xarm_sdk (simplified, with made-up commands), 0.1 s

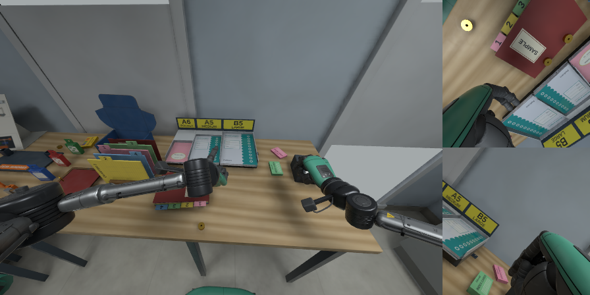R 480 -249 997, 63 10 -77, 76 13 64, 0, tips 21 44 80, 17 48 125, 6 44 75, -10 40 66, -22 39 60. L 463 43 1042, 97 -17 -14, 14 -2 99, 73, tips 15 -3 124, 24 -91 125, 6 -90 125, -10 -41 66, -22 -39 60. Base. Head 3 38. Camera 104 4 1406, 76 4 -65, 5 -100 0
right.set_servo_cartesian([479.7, -249.3, 997.2, 140.5, 0.2, 99.7])
right.set_gripper_position(0)
right.move_thumb(21.0, 44.3, 80.5)
right.move_index(17.1, 48.2, 124.6)
right.move_middle(5.9, 43.7, 74.5)
right.move_ring(-10.3, 40.2, 66.3)
right.move_little(-22.0, 38.9, 59.9)
left.set_servo_cartesian([463.2, 43.5, 1041.6, 98.2, 0.1, 80.0])
left.set_gripper_position(644)
left.move_thumb(14.7, -2.8, 124.5)
left.move_index(23.6, -90.5, 125.4)
left.move_middle(6.3, -90.4, 125.2)
left.move_ring(-9.6, -40.5, 65.7)
left.move_little(-21.6, -39.2, 59.5)
base.move(0.0, 0.0, 0.0)
head.move(3.0, 38.0)

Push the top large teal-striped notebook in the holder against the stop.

right.set_servo_cartesian([479.6, -249.3, 997.2, 140.5, 0.2, 99.7])
right.move_thumb(21.2, 43.7, 80.7)
right.move_index(16.8, 47.9, 124.9)
right.move_middle(6.0, 43.7, 74.4)
right.move_ring(-10.3, 40.2, 66.2)
right.move_little(-21.9, 38.9, 59.9)
left.set_servo_cartesian([461.3, 43.3, 1049.3, 98.1, 0.2, 80.0])
left.move_thumb(14.8, -2.9, 124.5)
left.move_index(23.5, -90.7, 125.4)
left.move_middle(6.3, -90.6, 125.2)
left.move_ring(-9.7, -39.9, 65.5)
left.move_little(-21.2, -39.3, 58.9)
base.move(0.1, 0.2, 0.0)
head.move(3.1, 37.9)
